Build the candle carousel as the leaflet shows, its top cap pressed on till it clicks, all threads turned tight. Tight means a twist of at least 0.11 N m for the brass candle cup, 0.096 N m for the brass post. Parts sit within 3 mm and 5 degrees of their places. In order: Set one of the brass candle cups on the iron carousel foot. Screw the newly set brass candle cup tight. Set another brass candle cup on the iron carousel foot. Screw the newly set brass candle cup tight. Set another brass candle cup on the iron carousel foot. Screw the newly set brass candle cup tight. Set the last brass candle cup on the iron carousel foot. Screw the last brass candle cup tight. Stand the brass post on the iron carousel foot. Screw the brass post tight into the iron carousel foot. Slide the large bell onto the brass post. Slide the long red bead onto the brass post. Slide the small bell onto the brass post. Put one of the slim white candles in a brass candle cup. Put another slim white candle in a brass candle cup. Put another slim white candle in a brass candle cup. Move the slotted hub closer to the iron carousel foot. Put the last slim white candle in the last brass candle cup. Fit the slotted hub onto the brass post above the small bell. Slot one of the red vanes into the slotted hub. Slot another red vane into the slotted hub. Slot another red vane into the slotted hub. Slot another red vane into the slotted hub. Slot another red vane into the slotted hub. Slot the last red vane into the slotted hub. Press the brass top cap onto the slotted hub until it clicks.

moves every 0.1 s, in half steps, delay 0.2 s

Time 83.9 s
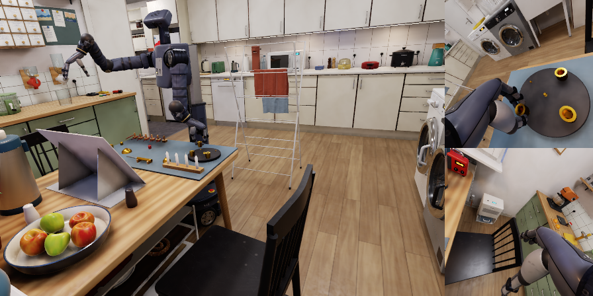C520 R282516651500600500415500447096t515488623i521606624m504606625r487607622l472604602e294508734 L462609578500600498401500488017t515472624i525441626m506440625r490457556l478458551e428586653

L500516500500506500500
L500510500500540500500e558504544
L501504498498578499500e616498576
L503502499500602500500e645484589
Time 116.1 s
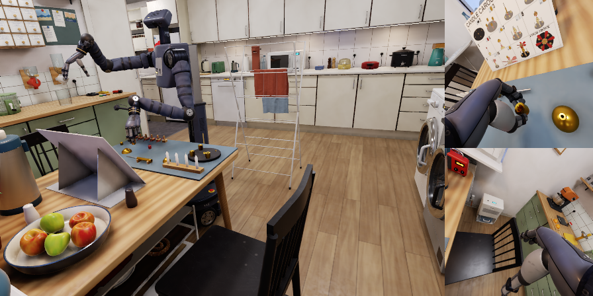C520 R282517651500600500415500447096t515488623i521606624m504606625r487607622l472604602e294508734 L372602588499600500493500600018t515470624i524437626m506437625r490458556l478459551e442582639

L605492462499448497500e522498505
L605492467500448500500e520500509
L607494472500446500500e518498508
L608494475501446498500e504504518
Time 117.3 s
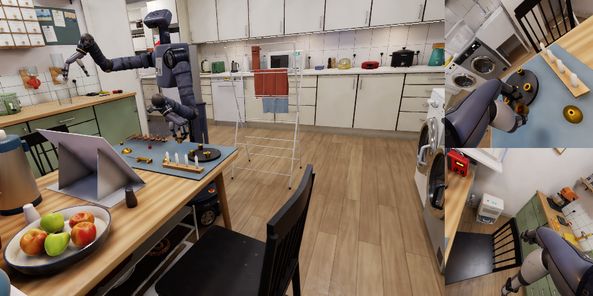C520 R282516650500600500415500447096t515488623i521606624m504606625r487607622l472604602e294508734 L439599570500600500406500534018t515470624i524437626m506437625r490458556l478459551e444584647

L608504498501448498500e490494469
L602506497499448497500e487490458
L593508497499448497500e472488452
L574512498501462498500e469490457
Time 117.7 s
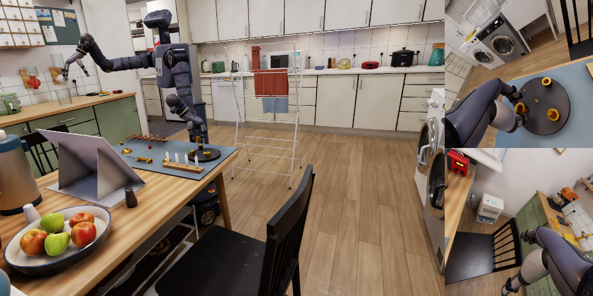C520 R282516651500600500415500447096t515488623i521606624m504606625r487607622l472604602e294508734 L463600570499600500400499497018t515470624i524437626m506437625r490458556l478459551e441584643

L555518501501476498500e473492471
L535528499e474496485
L522532498e473498494
L509524500e482500499
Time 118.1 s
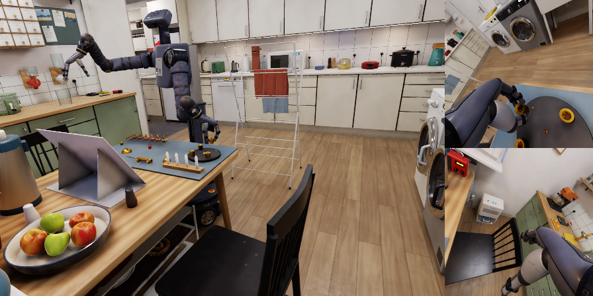C520 R282517650500600500415500447096t515488623i521606624m504606625r487607622l472604602e294508734 L480603569500600500405500468018t515470624i524437626m506437625r490458556l478459551e434581634

hold
hold
hold
hold
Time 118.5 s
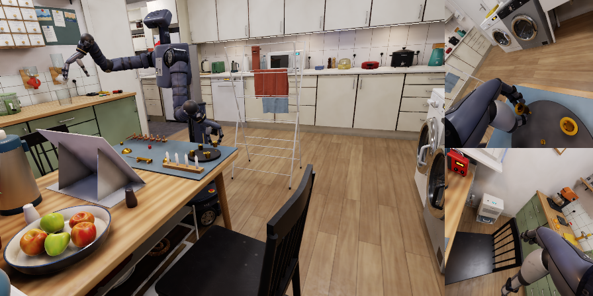C520 R282516650500600500415500447096t515488623i521606624m504606625r487607622l472604602e294508734 L482607569500600500405500468018t515470624i524437626m506437625r490458556l478459551e431581634

L500508500497500501500
L500516500496500500500
L499518502496500500500
L500516500496500500500
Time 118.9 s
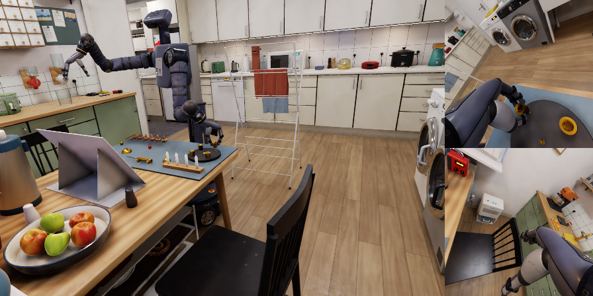C520 R282516650500600500415500447096t515488623i521606624m504606625r487607622l472604602e294508734 L482609569500600499405499468018t515470624i524437626m506437625r490458556l478459551e431582635

L500516500
L500516500498508499500
L501512503498548499500
L501504503500592500500
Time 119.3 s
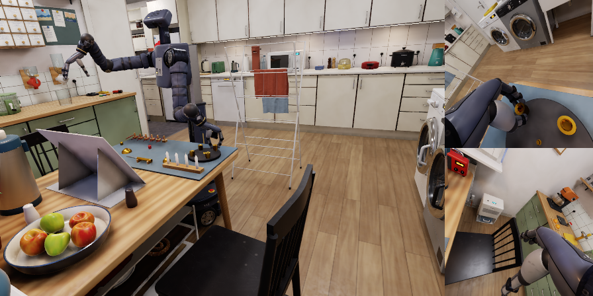C520 R282516650500600500415500447096t515488623i521606624m504606625r487607622l472604602e294508734 L482613569500600497405499470018t515470624i524437626m506437625r490458556l478459551e431582637

L501500503500616500500e575516612
L501502503500622500500
L502502501500622500500
L502502501500622500500e627468589
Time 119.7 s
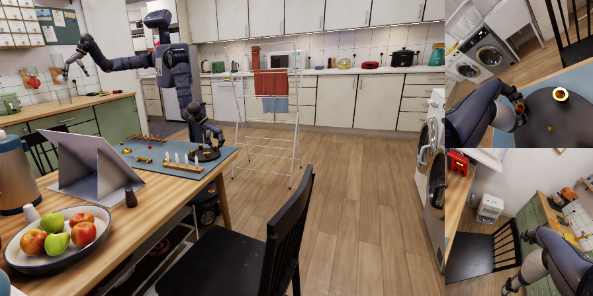C520 R282517651500600500415500447096t515488623i521606624m504606625r487607622l472604602e294508734 L482613569498600497406499533018t516470624i524437626m506438624r490458556l478459551e439585652

L503500504499622502500
L503500502499622502500
L503502502499618502500
L503502502499616502500e622414490
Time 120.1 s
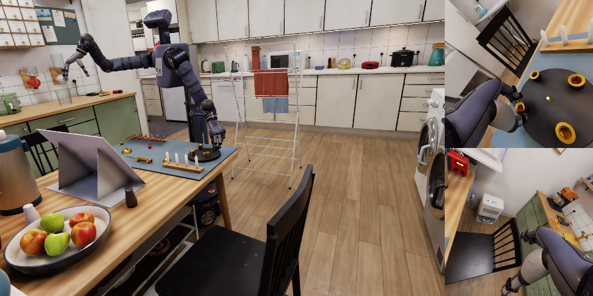C520 R282517651500600500415500447096t515488623i521606624m504606625r487607622l472604602e294508734 L482613569497600500466499594018t516469624i524437626m506437625r490458556l478459551e465579670

L503502502501614503500e595424461
L503502502502616501500
L503502502500618500500e548452414
L503502499499620502500t499487496i498511497r500499500l500499499
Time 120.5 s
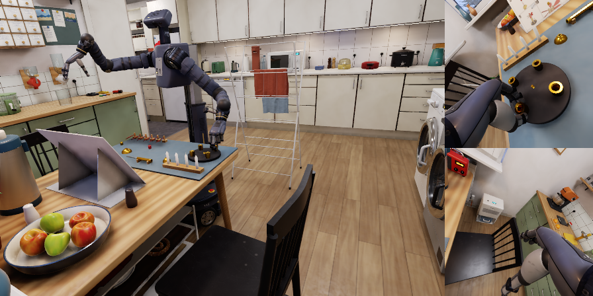C520 R282516651500600500415500447096t515488623i521606624m504606625r487607622l472604602e294508734 L482613569498600503548499588018t516469624i524436626m506437625r490458556l478459551e491562668

L503502499501620503500
L503500499502618501500
L503500499500582500500
L503500499500536500500
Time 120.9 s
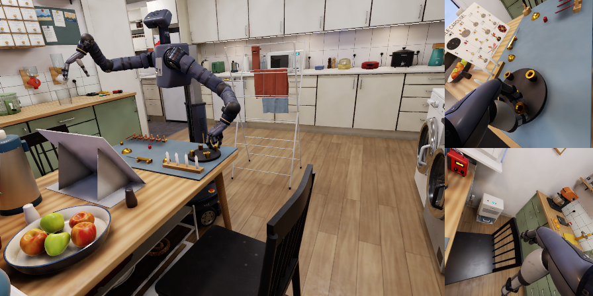C520 R282516651500600500415500447096t515488623i521606624m504606625r487607622l472604602e294508734 L483613569500600503598499521017t515469624i524436626m506437625r490457556l478458551e498553648

hold
hold
L504500500501496498500t499489497i499510497m500505499
L504500500501486498500t500495499i499504499m500502499
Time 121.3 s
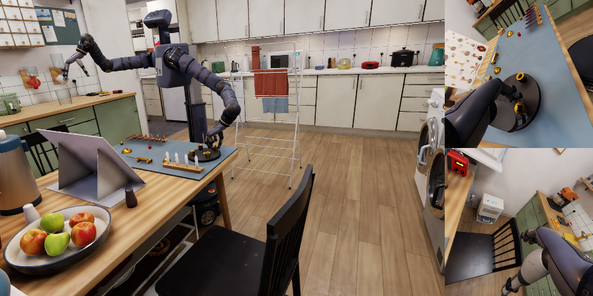C520 R282517651500600500415500447096t515488623i521606624m504606625r487607622l472604602e294508734 L483613569500600503600500495018t515469624i524436626m506437625r490457556l478458551e498549638

L503502502501446498500t500501500i500499500m500500499
L503502502500406500500t500502500i499498500m500499500
L505502503500384500500t500503500i499497500m500497500
L505500503500380500500t501504500i499497500m500497500
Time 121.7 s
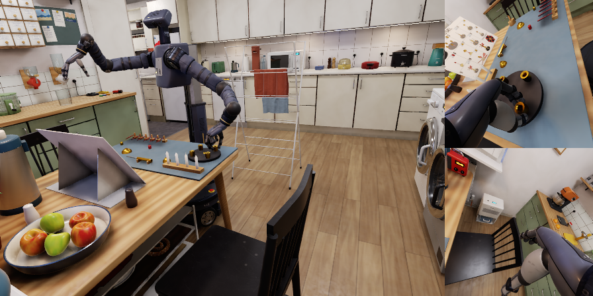C520 R282517650500600500415500447096t515488623i521606624m504606625r487607622l472604602e294508734 L483613569500600504598499521020t515470624i525435626m506435625r490457556l478458551e498551642

L501500503498384499500t500505500i500494499m500495500r500501502l501502503
L499498502497388498500t500504500i500496499m500495500r500502506l500501503e456542583
L497498501497392498500i500498499m500498500r500501505l501502506e432560561
L498498499497392498500i500501500m500501500r500501503l500501503
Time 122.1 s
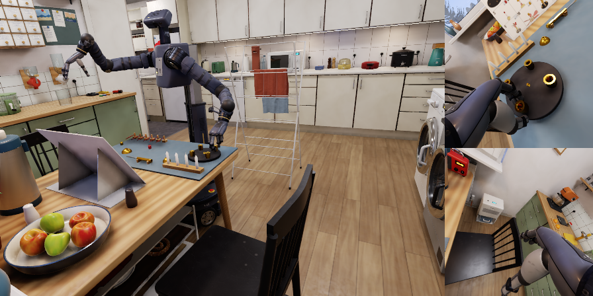C520 R282516650500600500415500447096t515488623i521606624m504606625r487607622l472604602e294508734 L483614570498600503549498587031t515475624i524429626m506430625r490458557l478459552e495558664

L497500498499388497500r500500502
L498498499499384497500i500502500r500500502l500500502e365584480
L498498499499380497500r500500502
L498500499502380497500r500500502
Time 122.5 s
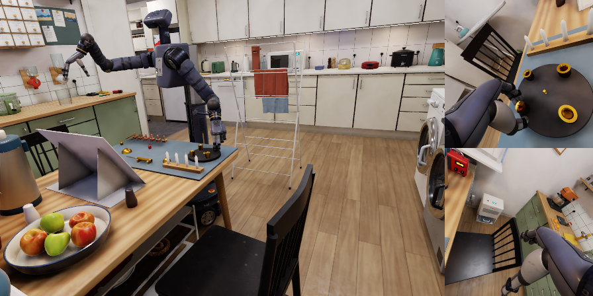C520 R282516651500600500415500447096t515488623i521606624m504606625r487607622l472604602e294508734 L483613570497600500472499596032t515476624i524429626m506430625r490459562l478460556e478572673

L498500499504380497500r500500502l500500502
L499498497504378497500t500499500i500501500m500501500r500501502l501501502e397516393
L500500500504378497500t500495500i500505500m500505500
L500498500504380497500
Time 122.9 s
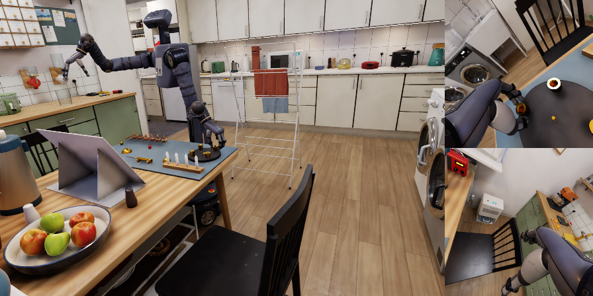C520 R282516651500600500415500447096t515488623i521606624m504606625r487607622l472604602e294508734 L483613569498600499408499540032t515476624i524430625m506430625r490459565l478460559e449585660

L498498499503410499500t500500499i500505500m500505500
L498498499503456499500t501501500i500505500m500505500
Li500505500m500505500
L502498501i500505500m500505500
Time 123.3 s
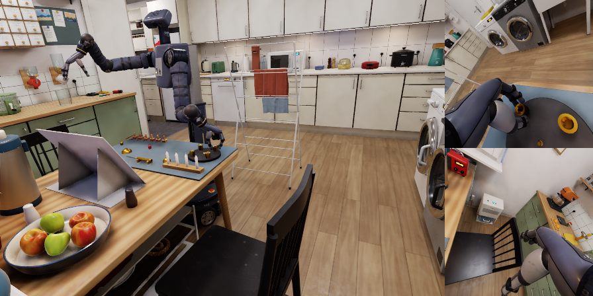C520 R282517650500600500415500447096t515488623i521606624m504606625r487607622l472604602e294508734 L483613569500600499405500468024t515475624i524436626m506436625r490460566l479461560e433582637

L500498500500532500500i500506500m500505500
L500500500500578500500i500502500m500505500e542520581
L499500502500610500500t500493499i499503499m500502499
L499500502500620500500t501488498i498505498m500503498r500499498l500499498
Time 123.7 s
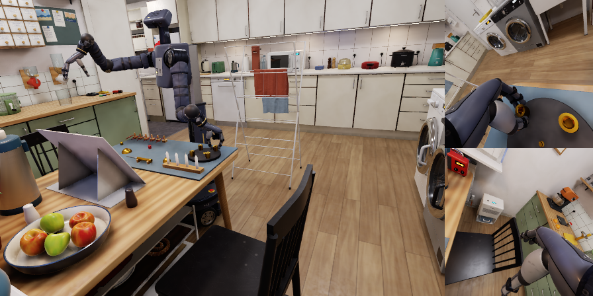C520 R282517650500600500415500447096t515488623i521606624m504606625r487607622l472604602e294508734 L483613569500600500401500483021t515476625i524440626m506441626r490460566l479461560e434583638

L498500499500620500500t501483496i498508497m500504497r500500497l501500497e597490606
L500500500499620502500t500485496i498510496m500506497r500500497l501500497
L500500500499620502500t500487496r500500497l501500497
L499500502499620502500r500500497
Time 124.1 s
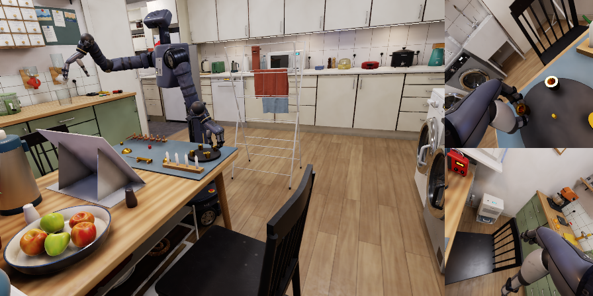C520 R282516651500600500415500447096t515488623i521606624m504606625r487607622l472604602e294508734 L483613569501600501423500564018t516473624i524439626m506441625r490460564l479461557e451584661

L498500503499618502500t499488497r500500497l500500498
L500500504501614503500r500500497l500500498
L500500504501608503500e609410481
L502500505501604503500m500506497r500499497l500499498
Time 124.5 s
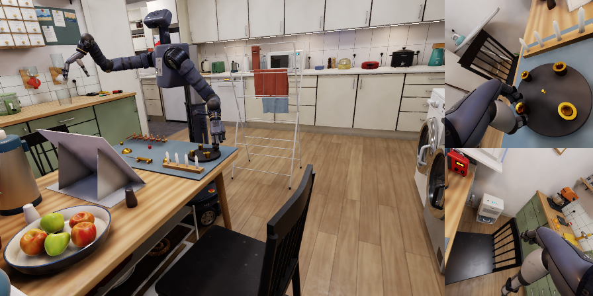C520 R282516650500600500415500447096t515488623i521606624m504606625r487607622l472604602e294508734 L483613569501600500510500599018t515472624i524438626m506440625r491460560l479461554e486566672

L502500505501606503500e553448438
L502500505502612501500
L503500504502618501500t501489497m500509496r499499499l500499499
L503500504502620501500
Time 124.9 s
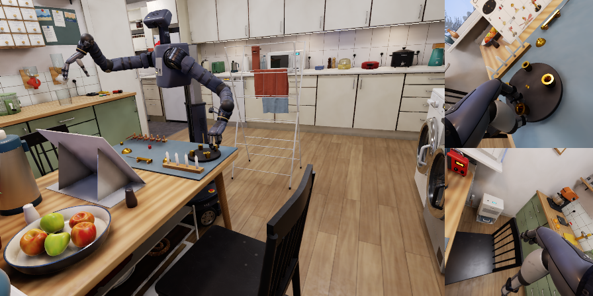C520 R282517650500600500415500447096t515488623i521606624m504606625r487607622l472604602e294508734 L482613569500600500571500571018t514471624i524438626m506439625r491459557l479460552e497556664

L504498505502608501500t502493498i499508498m500505498
L504498505502562501500t500498500i500502500m500501500r501500500
L505498503503506499500t500501500i500499500m500499500l500501501
L504498505501446498500t499502500i499498500m500498500
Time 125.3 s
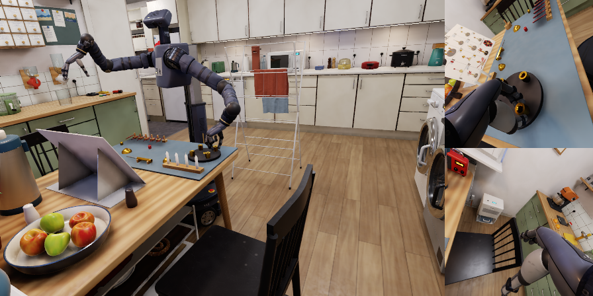C520 R281517650500600500415500447096t515488623i521606624m504606625r487607622l472604602e294508734 L482613569499600499600501497018t514472624i525438626m506439625r490458557l478459551e500548640

L504500505501404498500t500503500i499497500m500497500
L503500502500384500500t500505500i499495500m500496500r500501501
L503500499500380500500i500493499m500494499r500502503l501501502e475540603
L503500499500384500500t501502500m500495499r499501506l501502503e462546589
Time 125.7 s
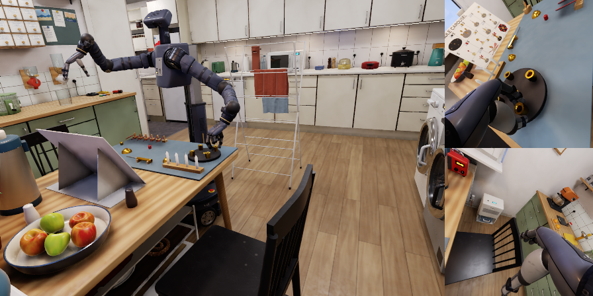C520 R282516651500600500415500447096t515488623i521606624m504606625r487607622l472604602e294508734 L483613570500600500591500542025t514474624i524434626m507433626r491459557l478460552e500551650

L499498497499390502500i500498499m500497499r499500504l500501505
R499500502 L497498496497392501500m499500500r499500503l500500504e432562552
L499498497498392499500m500501500r500500502
L499500497498388499500i500501500r500500502l501500502e379590504
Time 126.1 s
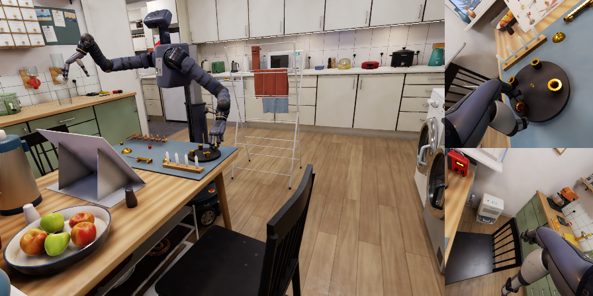C520 R282516650500600500415500447096t515488623i521606624m504606625r487607622l472604602e294508734 L483613570500600501532499595034t514477624i524429625m506428625r490460562l479461557e494559669

L502500497498382499500r500500502l500500502
R499502497 L501500498500378500500r500500502
L503500499501376498500
L502500501501376498500
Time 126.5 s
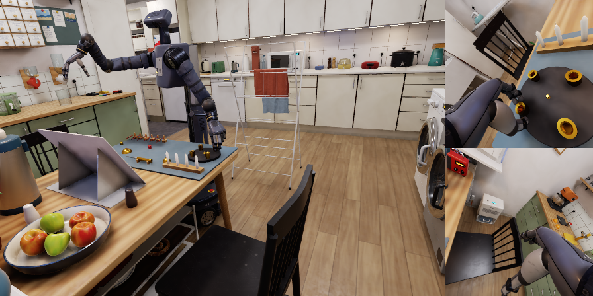C520 R282516651500600500415500447096t515488623i521606624m504606625r487607622l472604602e294508734 L483613569499600499453500588033t515477624i524430625m506429625r490460565l479461559e471576672

L500500500501378498500e396516394
L500498500503378499500t500495500i500504500m500505500
L501498498503378499500
L500498500501408498500i500504500m500505500
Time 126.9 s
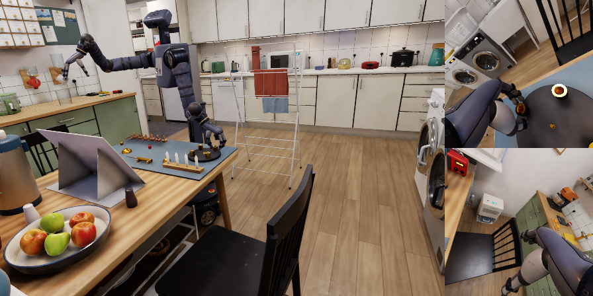C520 R282517651500600500415500447096t515488623i521606624m504606625r487607622l472604602e294508734 L483613569499600499402500520032t515477624i524430625m506429625r490460566l478461560e445585655

L500498500501454498500t501501500i500504500m500505500
Li500504500m500505500
Li500504500m500505500
R502498501 Li500504500m500505500
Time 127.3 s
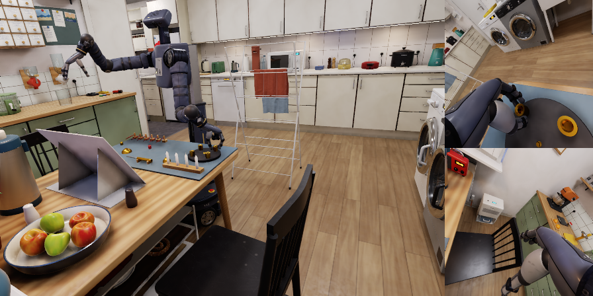C520 R281517650500600500415500447096t515488623i521606624m504606625r487607622l472604602e294508734 L483613569500600499405500468024t514475624i524436625m506437625r490460566l478461560e434582637

L498500499500510500500i500504500m500505500
L498500499500554500500i500504500m499500500e529514555
L500500500500596500500t500497500i499500500m500502499
L499500502500616500500t500492499i499503499m500504498r500500499l501500499e575512612
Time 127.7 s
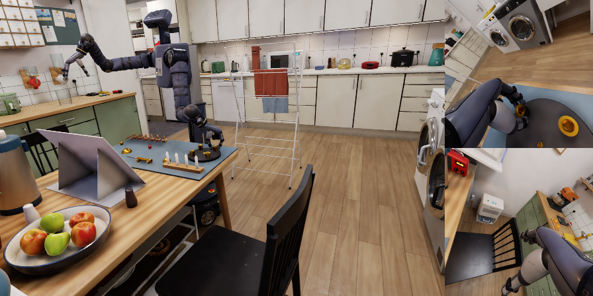C520 R282517650500600500415500447096t515488623i521606624m504606625r487607622l472604602e294508734 L483613569500600500403500475022t515476624i524440626m507440626r490460566l478461560e434582637

L499500502500620500500t501487497i499505498m500507497r500500497l501500497
L500500500500620500500t501485496i499508497m499507497
L500500500499620502500r500500497l501500497e622462589
L499500502499620502500t499486497i498510497m500509497r500500497l501499497
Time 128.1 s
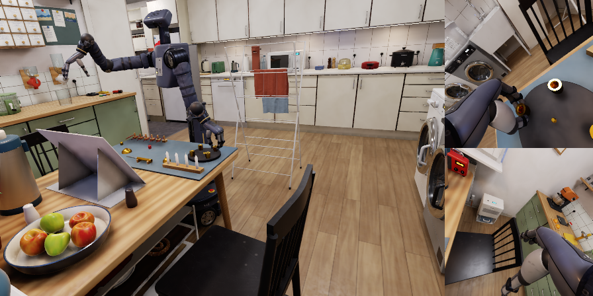C520 R282516651500600500415500447096t515488623i521606624m504606625r487607622l472604602e294508734 L483613569500600501417500556018t516473624i524439626m506441625r490460564l479461558e449584658

L501498503499620502500
L501500503499616502500t499487497r500500497l500500498
L500500504501612503500l500500498e620406494
L500500504501606503500r500499497l500500498
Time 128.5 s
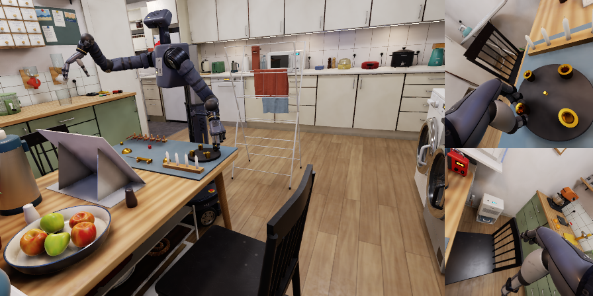C520 R282516650500600500415500447096t515488623i521606624m504606625r487607622l472604602e294508734 L483613569501600500490500599018t516472624i524439626m506440626r490460560l479460555e476573672

L502502505501604503500e565438449
L503502506502608501500
L503500506502616501500t501488497r499499499l500499499
L504500505502620501500
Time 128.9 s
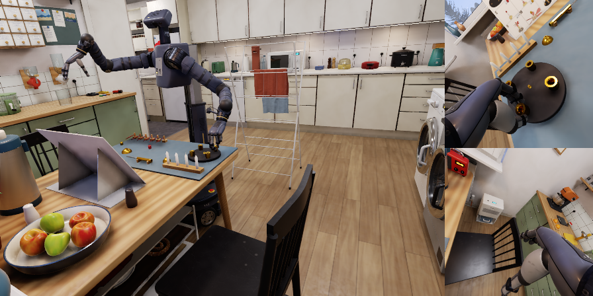C520 R282517650500600500415500447096t515488623i521606624m504606625r487607622l472604602e294508734 L482613569501600500563500578018t515472624i524439626m507440626r491459557l479460552e497556666

L504500505502620501500i498510497
L505500503502588501500t500494499i499505499m500505498
L505500503502536501500t499500500i500499500m500499500r501500500l500501500
L505500503503474499500t499502500i500499500m500498500
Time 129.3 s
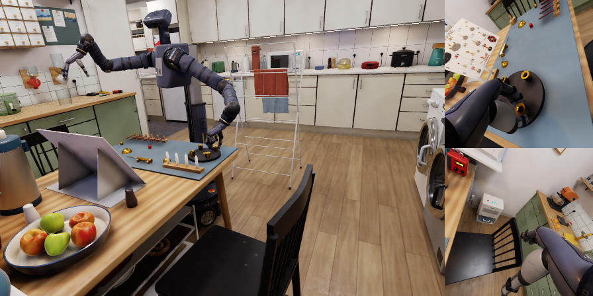C520 R282517650500600500415500447096t515488623i521606624m504606625r487607622l472604602e294508734 L482613569500600499600500504018t515472624i524439626m507440626r490459557l478459552e500549645

L505500503503420499500t500503500i500498500m500497500
L505500503501390498500t500504500i500497500m500497500
L503500502501380498500t500506500i500492499m500491499r499501502l501500502e485536610
L503500499500382500500t500502500i499493499m499493498r499501504l500499504e458554600
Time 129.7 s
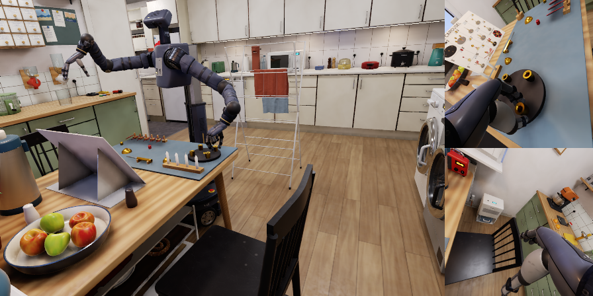C520 R282517650500600500415500447096t515488623i521606624m504606625r487607622l472604602e294508734 L483613569500600500595500533025t514474625i525435626m507435627r491459557l478460552e500550647

L499500497497386501500t501500500i499495499m499495498l500501505e443562583
R499502502 L499500497498392499500i499499500m500500499r500500506l500501502
R499500502 L499498497498402499500i500501500m500502500l500500502
L499498497498410499500l501500502
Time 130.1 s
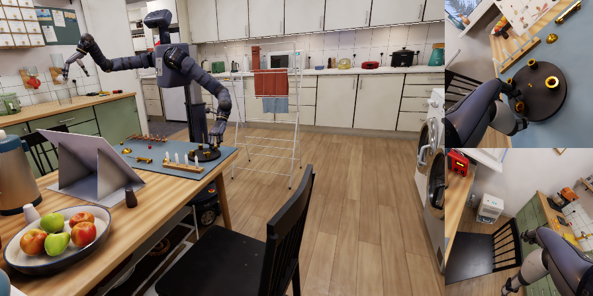C520 R282517650500600500415500447096t515488623i521606624m504606625r487607622l472604602e294508734 L483614570500600500540500592035t515477624i524428625m506427625r490460561l478461556e494559668

L501498498498404499500i500501500r500500502
R501500498 L503500499500390500500l501500502
L503500499500380500500
L501500498501378498500
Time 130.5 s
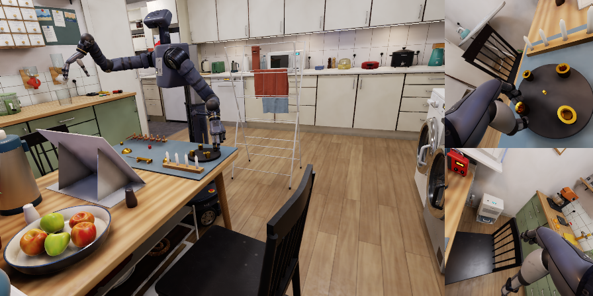C520 R282516651500600500415500447096t515488623i521606624m504606625r487607622l472604602e294508734 L483613569500600500472500596033t515477624i524429625m506429625r490460565l479461558e478572673

L501498498501378498500
L500500500501376498500t500499500i500501500m500501500e395518396
L500500500501376498500t500495500i500505500m500505500
L501498498501378498500i500505500
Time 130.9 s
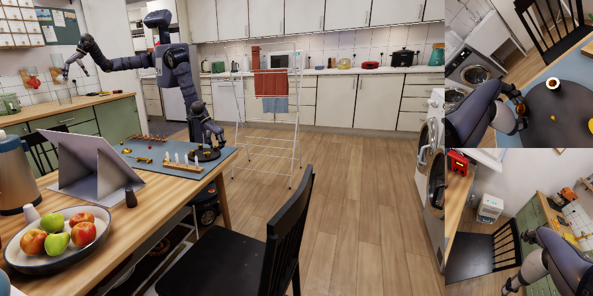C520 R282517651500600500415500447096t515488623i521606624m504606625r487607622l472604602e294508734 L483613569499600500409499541033t515477624i524429625m506429625r490460566l479461559e450584660

R500500500 L500498500501408498500t500495500i500505500m500505500
L500498500501456498500t500501500i500505500m500505500
L501498503503488499500t501501500i500505500m500505500
Li500506500m500505500
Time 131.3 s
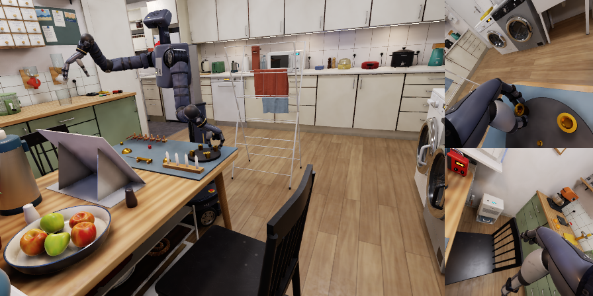C520 R282517650500600500415500447096t515488623i521606624m504606625r487607622l472604602e294508734 L482614569500600499405499470023t514473625i524435626m506435625r490460566l479461559e435583639

L502500501500528500500i500506500m500505500e518508529
L501500498500576500500i500501500m500505500
L500500500500610500500t500493499i499503499m500501499
L499500502500620500500t500487497i499505498m500502498r500500498l500500499e583504615
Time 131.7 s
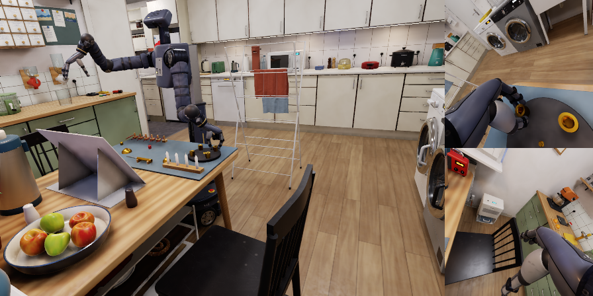C520 R282517650500600500415500447096t515488623i521606624m504606625r487607622l472604602e294508734 L483613569500600500401500483021t515476625i524440626m506440626r490460566l479461559e435583639

L499500502500620500500t500484496i499508497m500504497r500500497l500500497
L500500500499620502500t500485496i498509497m500506497
L502498501499620502500t499486496r500500497l501499497e629450581
L501498503499620502500r500500497
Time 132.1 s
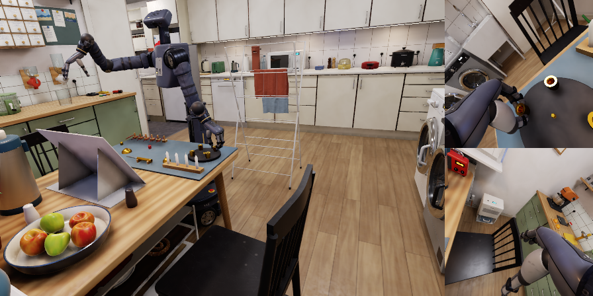C520 R282517650500600500415500447096t515488623i521606624m504606625r487607622l472604602e294508734 L483614569501600501431500573018t516472624i524439626m506440625r490460563l479461557e458582665

L501498503499616502500i498510496m500507497l501499498
L501498503499612502500r500500497l500500498
L503500504501608503500e608410478
L503500504501606503500t500488497r500499497l500500498
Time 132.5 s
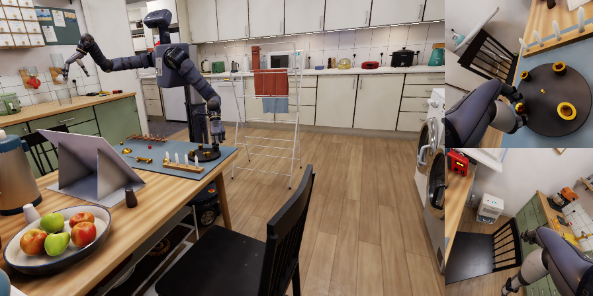C520 R282517650500600500415500447096t515488623i521606624m504606625r487607622l472604602e294508734 L482614569501600500500500600018t516472624i524439626m506440625r490460561l479460554e480570673

L503500504501606503500e551448437
L504498505502612501500
L504498505502618501500r499499499l500499499
L503500504502620501500
